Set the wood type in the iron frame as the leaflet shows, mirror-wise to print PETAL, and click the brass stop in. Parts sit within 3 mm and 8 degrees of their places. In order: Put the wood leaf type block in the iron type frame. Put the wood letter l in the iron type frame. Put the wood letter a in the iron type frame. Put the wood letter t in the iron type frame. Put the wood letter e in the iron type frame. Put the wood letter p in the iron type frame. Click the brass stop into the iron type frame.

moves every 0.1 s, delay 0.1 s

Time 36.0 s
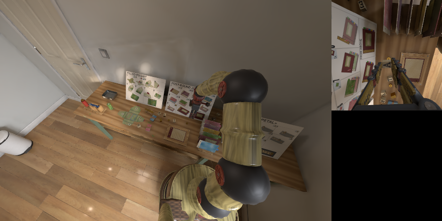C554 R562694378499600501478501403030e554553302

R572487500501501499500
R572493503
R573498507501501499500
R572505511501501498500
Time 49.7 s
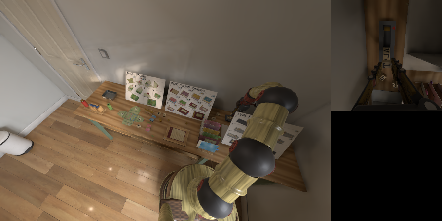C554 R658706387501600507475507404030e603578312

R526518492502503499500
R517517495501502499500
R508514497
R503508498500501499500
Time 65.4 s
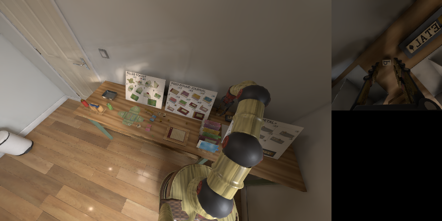C554 R633718401500600500552500415045e593586325

R498512499
R499509499
R499505499
hold
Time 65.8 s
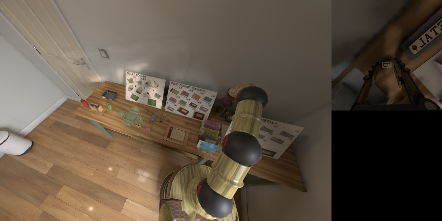C554 R633723401500600500551500414045e593589326

hold
hold
R499498499500500500482
hold
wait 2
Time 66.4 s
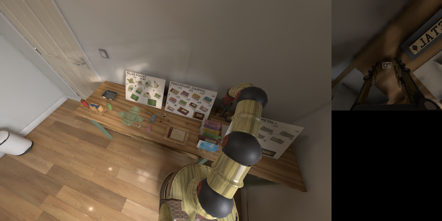C554 R633723401500600500551500414045e594590326

hold
hold
hold
hold
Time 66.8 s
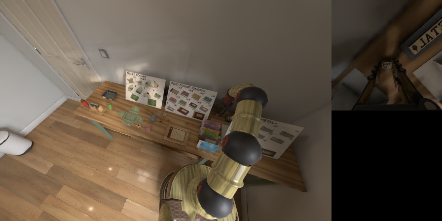C554 R633723401500600500551500414030e594590326

R499493498501500500496
R500483496501501500500
R504473494501505500500
R511466492500509500500
R523467488501515501500
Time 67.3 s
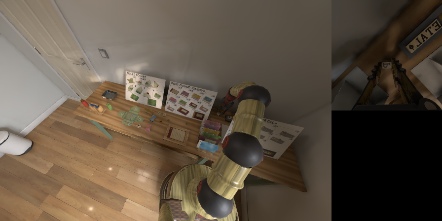C554 R633718400500600501549501413030e593585323

R538470484502522501500
R549480479503526501500
R556491476503527501500
R556501474502525500500
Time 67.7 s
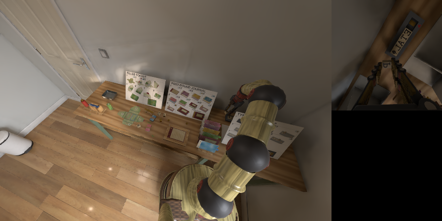C554 R648706394499600504522504403030e600580317

R553505477502522500500
R546506481502520499500
R539507483502518499500
R530510486502515498500
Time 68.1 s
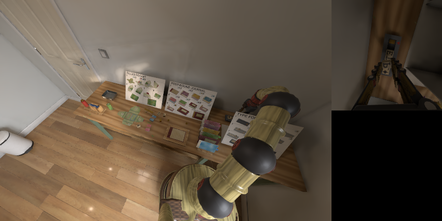C554 R670708385500600508488507401030e610584312

R522513490502512498500
R513515493501509499500
R505513496
R501507498
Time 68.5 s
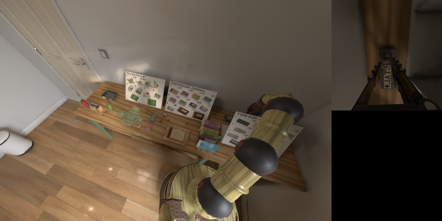C554 R680714381502600510470510405030e616589310

R499502499500500499500
hold
hold
hold
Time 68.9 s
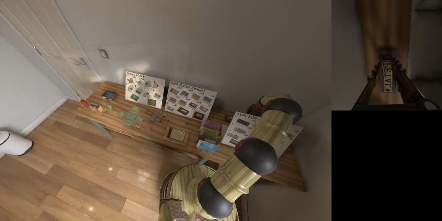C554 R681717380503600510470510405030e616590311

R498500499
R497502499
R497503499
R497501498
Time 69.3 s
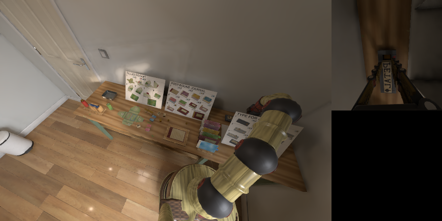C554 R681718380503600509470510405030e616591311

R498500497
R499500498
R499501498
R499502500497500501500
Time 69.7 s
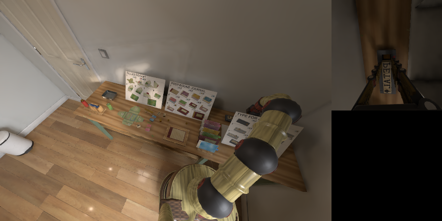C554 R680719380503599510469510405030e617591311

R498502501494500502500
R498502501493500502500
R498502501494500501500
R498501500
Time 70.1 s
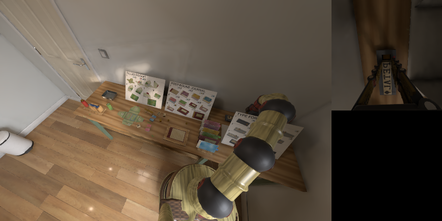C554 R680721381500600502469502405030e617595313

R498500499499500500500
hold
R499500499
hold
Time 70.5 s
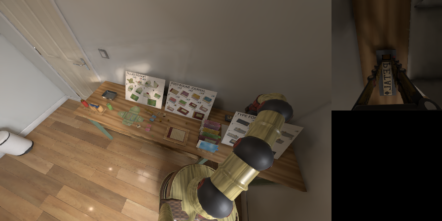C554 R680721381500600500469500405030e617597315

hold
R499498499
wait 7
R499498499500500500515
hold
hold
hold
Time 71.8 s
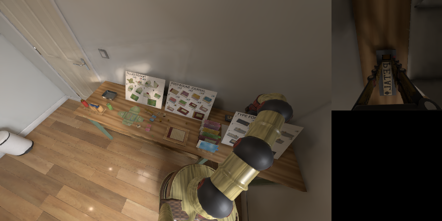C554 R680721381500600500469500405030e618597315

hold
hold
hold
hold
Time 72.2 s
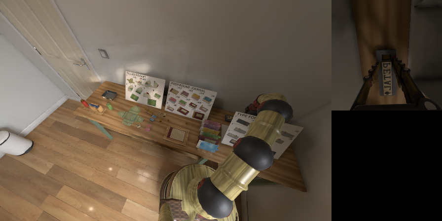C554 R680721381500600500469500405045e618597315

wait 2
R497488499
R493478500
R482467502
R467464503500499500500
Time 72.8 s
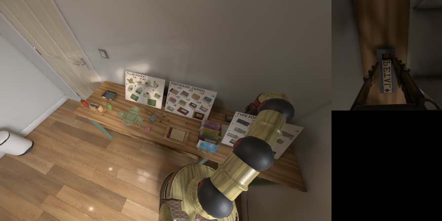C554 R679717381500600500469500405045e616594314

R451466507
R438474508500498500500
R432482508500497501500
R430486506499497501500
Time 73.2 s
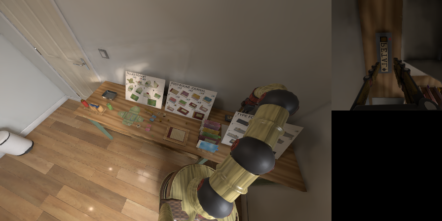C554 R661705384501600501471501404045e605579313

R430487503499496501500
R430485499500494501500
R432480493500492501500
R433477488500490501500
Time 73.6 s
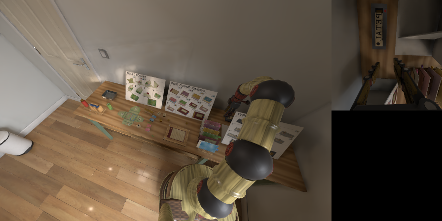C554 R633699386501600501477501403045e589568311

R433478487500489501500
R432483487499490501500
R431490492499491501500
R430497496499493501500
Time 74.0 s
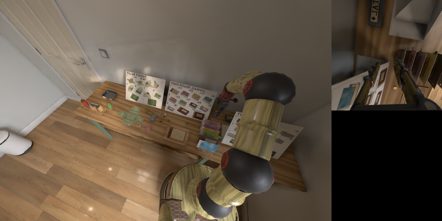C554 R609692382501600501489501401045e574556304

R429503500499494501500
R429506502500495501500
R430508502500496501500
R430509503500496501500
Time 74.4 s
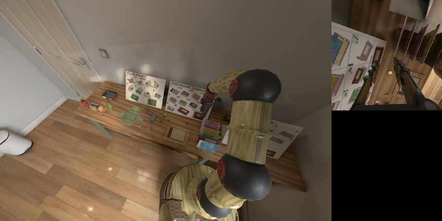C554 R576692381501600500500500400045e561553303

R430511504500496501500
R431513504500496502500
R432514504500496502500
R432515504500496501500
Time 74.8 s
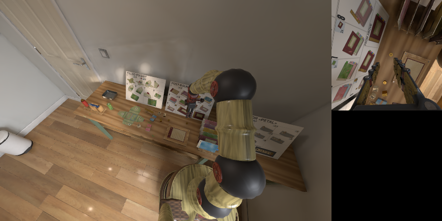C554 R547697383501600500505500400045e549555306

R432516504500496501500
R434517503501496501500
R439517503501496502500
R445517501500496502500
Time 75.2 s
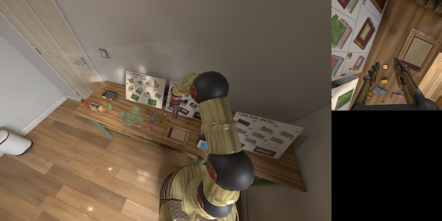C554 R519704384501600500511500401045e535561310

R453516501500497501500
R460515501501497501500
R468514500501497501500
R476514499
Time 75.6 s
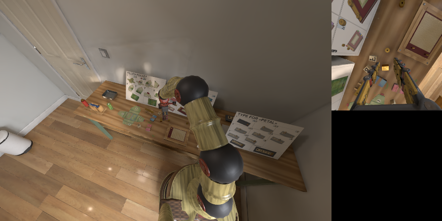C554 R499711385501600500515500401045e524567314

R485512500500498501500
R492509500
R498504499
R500500499501500501500
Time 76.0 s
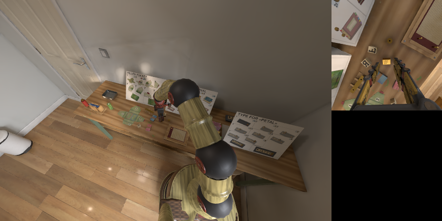C554 R491717385501600500518499402045e520572316

hold
hold
hold
hold
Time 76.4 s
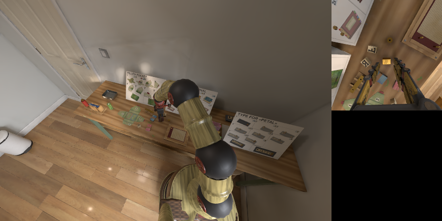C554 R491717385500600500518500402045e520572316

R502499499
R503498499
hold
hold
hold
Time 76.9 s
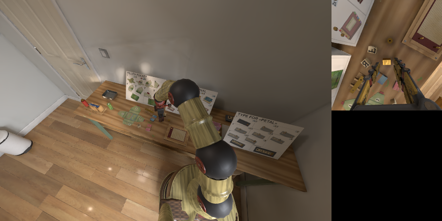C554 R492717385500600500518500402045e520572316

R501505499
R501511500
R501513499
R501510499
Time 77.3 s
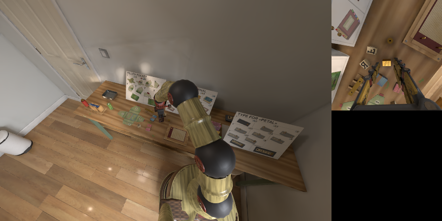C554 R492720385500600500518500402045e520574318

R501505498
hold
R501498499
hold
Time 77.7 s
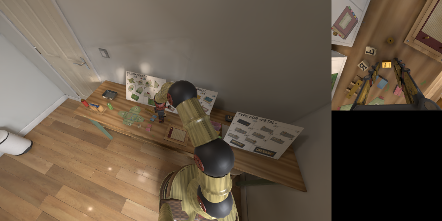C554 R492723385500600500518500402045e519576319

R501499499500501500480
hold
R501498499500500500500
hold
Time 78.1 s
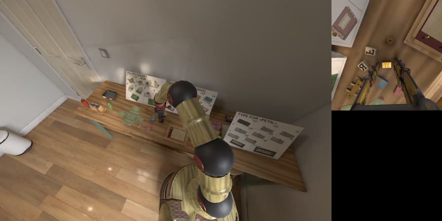C554 R492723385500600500517500402045e519576319

hold
hold
hold
hold
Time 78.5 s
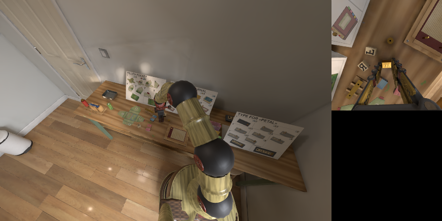C554 R492723385500600500518500402030e519576319

R501496499500500500494
R502488499
R506478499
R516467499
R528461498
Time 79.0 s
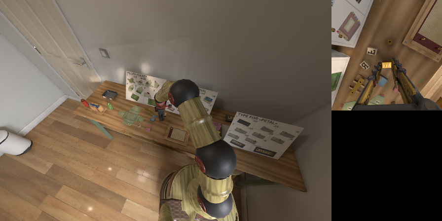C554 R493718385500600500518500402030e521573317

R543460499
R556465499
R564472499
R566478499
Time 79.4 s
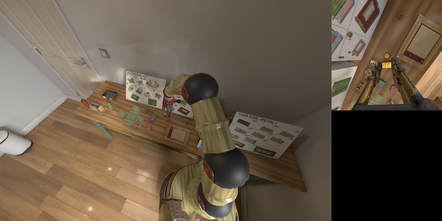C554 R512703385499600501518501402030e531562311

R567483498500501499500
R568485498
R569487498500501499500
R570488498
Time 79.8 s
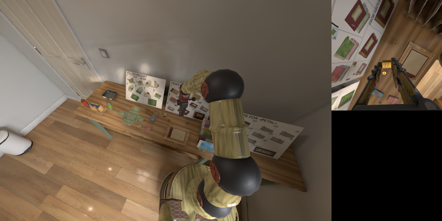C554 R539696385499600501517501401030e544556307

R570489497500502499500
R570489498
R569489498500502499500
R569489498501503499500
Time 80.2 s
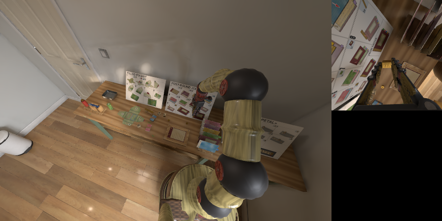C554 R567692384499600501515501401030e557554304

R570490498501504499500
R570491499501504499500
R570495501501504499500
R569500502500504499500
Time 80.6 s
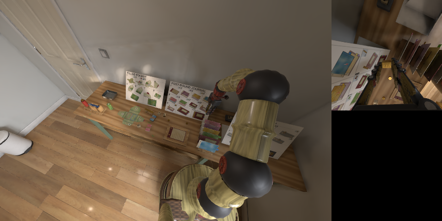C554 R596689384499600502509502400030e569554303

R568507504500504499500
R567513505501504499500
R566518504502505499500
R565520501502506499500
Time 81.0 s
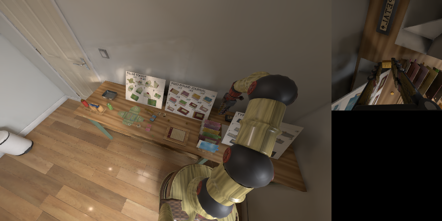C554 R624693385499600503504503400030e583561307

R566518498502508499500
R566516495502509498500
R565514492503510498500
R563513490503511498500
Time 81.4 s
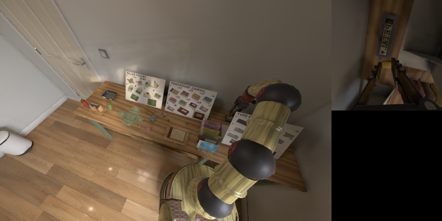C554 R651701385499600505492505400030e597572310

R559512490503511499500
R553513491502510499500
R545515492502509498500
R537515493502508498500
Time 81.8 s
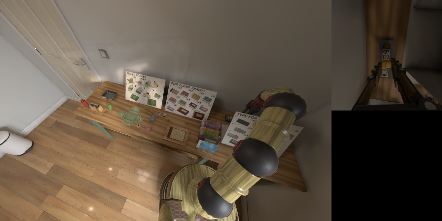C554 R674707381501600508477508403030e611582310

R527517493501506498500
R518517495501504499500
R510515497501503499500
R504510499
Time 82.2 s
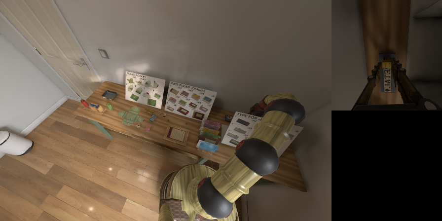C554 R685715379502600509470510405030e618590309

R500504499
hold
hold
hold
hold
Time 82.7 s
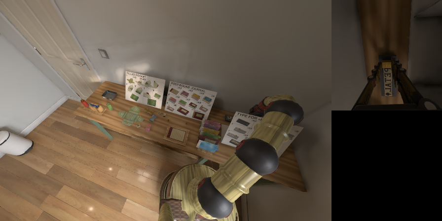C554 R686717379503599510469510405030e619592310

hold
R498498499
R497498498
hold
R499497499
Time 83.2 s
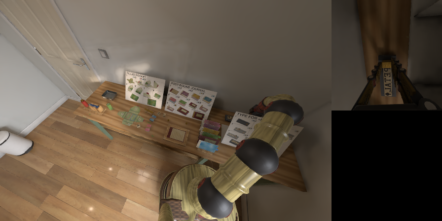C554 R685717379503599510469510405030e619592310

hold
R499498499
R498500499
R497502500
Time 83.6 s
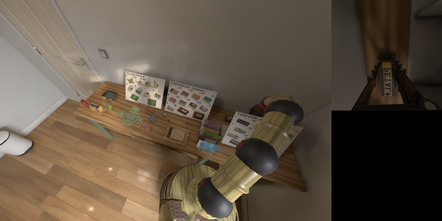C554 R685717379503599510469510405030e619592310

R497502499
R497501498
R498500497
R498500498
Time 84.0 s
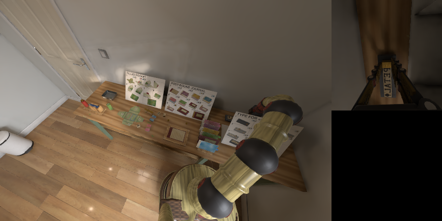C554 R685719379503599510469510405030e619592310

R499501499498500501500
R500501500496500501500
R500502501494500502500
R500501501494500502500
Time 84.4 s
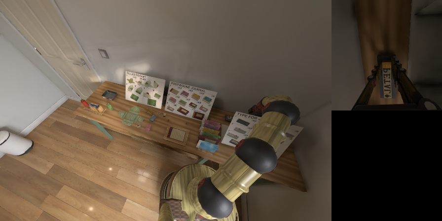C554 R685720379502600506469506405030e619595311

R500500501496500501500
R499500500498500500500
R499501499
hold
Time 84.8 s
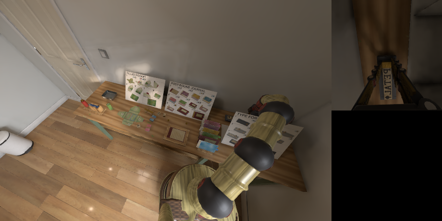C554 R685721380500600500469500405030e620599314

hold
R499501499500500500490
hold
hold
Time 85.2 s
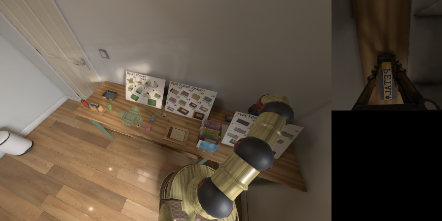C554 R686721380500600500469500405030e621600315

R499502499
R498504499
R498506498
R498508498
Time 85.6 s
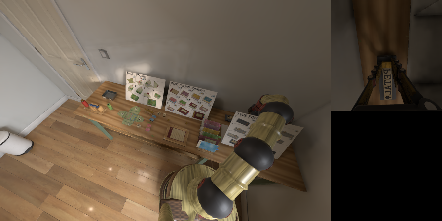C554 R686721380500600500469500405029e621600315

R498509498
R498511498
R499498500
hold
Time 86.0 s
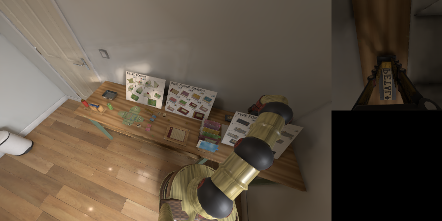C554 R686721381500600500469500405030e621601316

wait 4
R499499499
hold
R499500499
hold
hold
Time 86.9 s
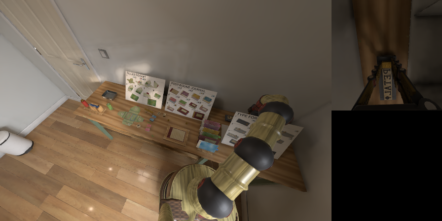C554 R686721380500600500469500405029e621600315

R499498499
hold
hold
hold
R499497499
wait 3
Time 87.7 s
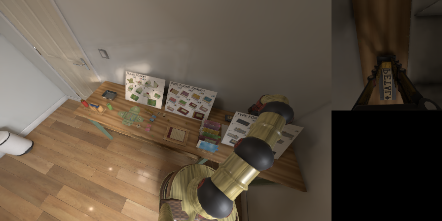C554 R685721379500600500469500405029e620600314

R499498499500500500515
hold
hold
hold
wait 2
